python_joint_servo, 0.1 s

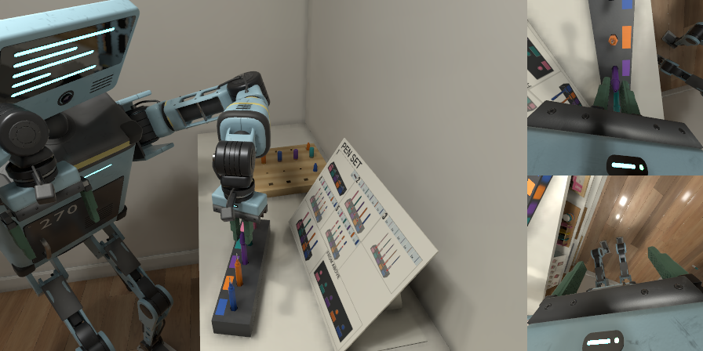R joints 150 35 -80 121 -56 99 -88, 347 -115 1065, 0 0 -100, 0 -100 0, 110. L joints 143 36 -106 100 -74 85 164, 521 174 932, -1 0 -100, -97 -24 1, 19. Torso joints 335. Base. Camera 952 -259 1489, -54 65 -54, 79 62 -4
right.servo_j([2.621, 0.602, -1.394, 2.115, -0.981, 1.728, -1.544])
right.gripper.move(0.110)
left.servo_j([2.496, 0.637, -1.844, 1.742, -1.283, 1.476, 2.865])
left.gripper.move(0.019)
torso.move(0.335)
base.move(0.000, 0.000, 0.000)

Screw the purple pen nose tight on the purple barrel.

left.servo_j([2.494, 0.637, -1.841, 1.742, -1.285, 1.479, 2.665])
left.gripper.move(0.000)
